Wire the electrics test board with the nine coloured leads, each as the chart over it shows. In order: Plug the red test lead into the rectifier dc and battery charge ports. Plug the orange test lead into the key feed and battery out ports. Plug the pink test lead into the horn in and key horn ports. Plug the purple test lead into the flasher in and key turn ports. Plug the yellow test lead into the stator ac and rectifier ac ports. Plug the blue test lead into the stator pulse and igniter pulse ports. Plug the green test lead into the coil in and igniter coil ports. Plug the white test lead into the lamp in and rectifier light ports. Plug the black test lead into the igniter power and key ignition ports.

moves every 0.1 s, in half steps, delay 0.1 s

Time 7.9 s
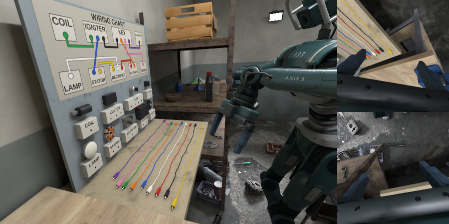C519 R597585489500600500467500406110e630538556 L542567371461592490536505407110e609518318

L520480501492508489500
L518480499492506489500e489494504
L518480499491506490500e487496506
L516482499491506490500e489498506
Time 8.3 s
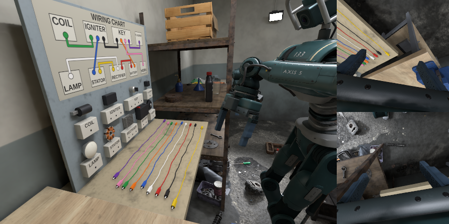C519 R597585489500600500467500406110e631538556 L546563371468594486532497405110e608518319

L516486499491508490500e489502504
Re498500500 L514484498493506493500e493490503
L512486498495504493500e495492503
L512486498495504493500e497494504
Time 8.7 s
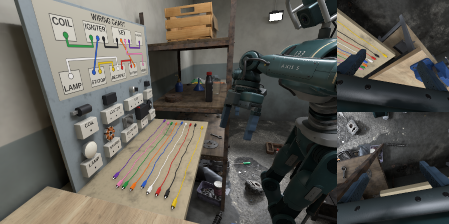C519 R596585489500600500467500406110e631538556 L549559371473595482527489404110e606517319

L511490498495504493500e497498504
Re498500500 L508492499497504495500e498494502
L506494499
L504494501498502500500
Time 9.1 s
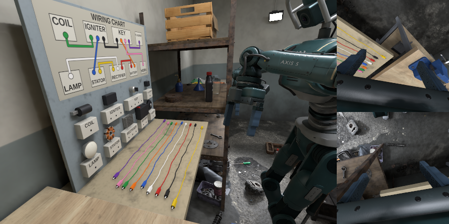C519 R597585489500600500467500406110e631538556 L551558370477595480524486404110e605516320

hold
L500498500
hold
hold
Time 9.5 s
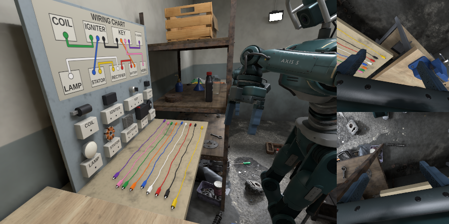C519 R597585489500600500467500406110e631538556 L552557370477595480523485404110e605516320

hold
R507506505502502500500
R516514511502506500497
R531526521504514503500 L501500504
R543536533507522505460 L501498506
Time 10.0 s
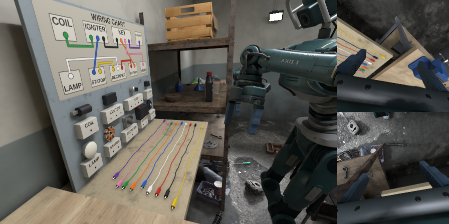C519 R598587490499600501465501406109e632539557 L552557370477595480523485404110e605516320

R552546541511526506460 L501496508
R555550546511530506460 L501496508500502498461
R549546545511532506460 L501498508
R540538541513534506460 L503498509500500500460
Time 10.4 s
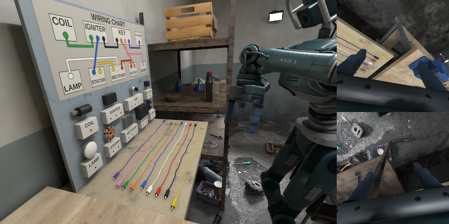C519 R610597500496599509446505416076e645543563 L552556372478595480522485404105e604515321

R521526534513534506460 L502498511500500502460
R505516529513532506462 L501500508500502500460
R487502520511528506500 L501502506500502500460
R474492510509524506500 L502502502500500500460
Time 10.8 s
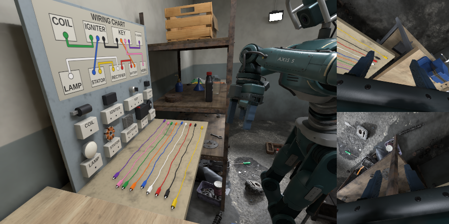C519 R613602506494598519429509431044e648545564 L552556374477595480521485403073e603515321

R471488505508518503500 L502502500500500500464
R477488502504510503500 L502502500
R488492500502504500500
hold
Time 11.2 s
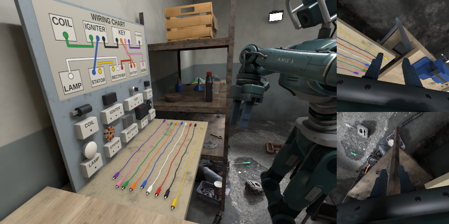C519 R608600508495597524420510441024e644545562 L553556374477595480521485403037e603515321

R500500500500500500500
hold
hold
B500502499
B499506498
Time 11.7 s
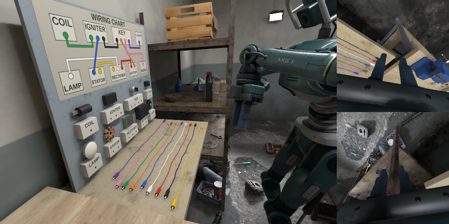C519 R608600508495597524419510442024e644545562 L553556374477595480521485403028e603515321

B499510497
B498514496
B498518494
B498521493
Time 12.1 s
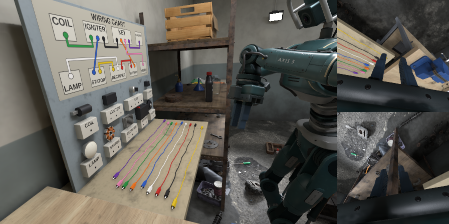C519 R608600504495597524419510443024e644545557 L551556371477595480520485403028e600515316

B498525492
B497528491
B496531489
B496533489
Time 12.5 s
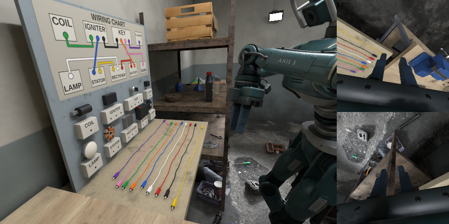C519 R607600495496597525417510445024e645545546 L547556363476595481518485403028e594515307

B496535488
B496537488
B496538487
B496539487
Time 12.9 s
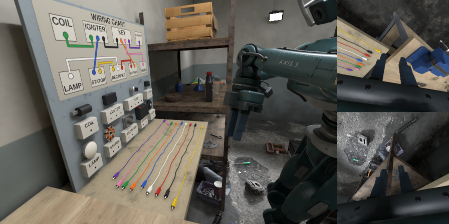C519 R605600484496597525416510447024e645545535 L542556354476595482515485402028e588515298

B496540487
B496539487
B496539487
B496538487
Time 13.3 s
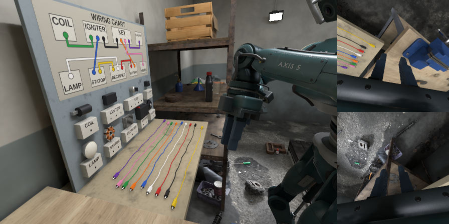C519 R603600470497597525414510451024e645545520 L534556343475595483511485402028e578515285

B496537488
B496534489
B496532489
B497530490
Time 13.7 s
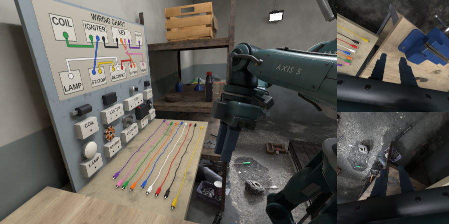C519 R601600457498597525412510454024e644545506 L527556332475595484507485401028e569515273

B497527491
B498524492
B498520493
B498517494
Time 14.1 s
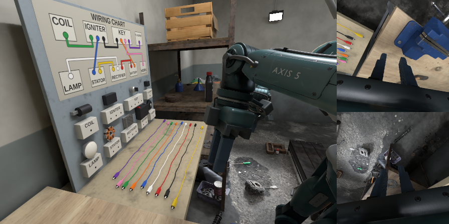C519 R598600447499597525411510456024e643545495 L522556325474595484505485401028e562515264

B498513496
R500500500 B499509497
hold
B503502500
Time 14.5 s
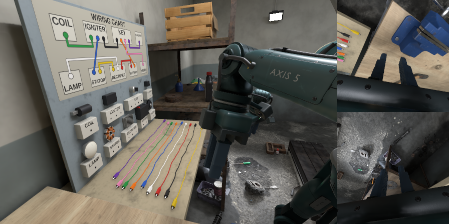C519 R597600442499597525410510457024e642545489 L519556321474595485503485401028e558515260

B511505500
B523511500
B535516500
B545521500
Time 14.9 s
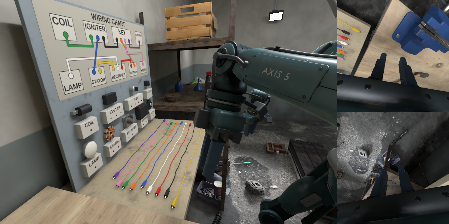C519 R591600443499597525410510457024e633545490 L512556322474595485503485401028e549515261

B552524499
B556527499
B558527500
B558527500
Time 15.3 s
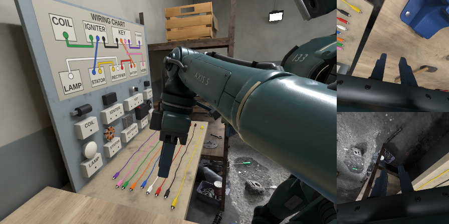C519 R569600445499597525410510458024e615545492 L491556324474595485503485401028e530515263

B554525500
B548522499
B539518500
B528513500
